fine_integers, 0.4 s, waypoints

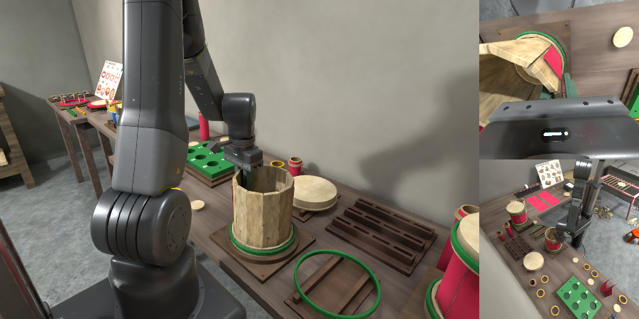R 389 124 987, 0 -4 -100, 2 100 -4, 19. Base. Camera -60 -371 1401, 59 67 -44, 74 -67 -2
38873,12361,98737,-356,-31404,578,1915,0,0,0

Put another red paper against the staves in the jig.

38808,12567,106002,-350,-31402,100,1916,-11,27,1
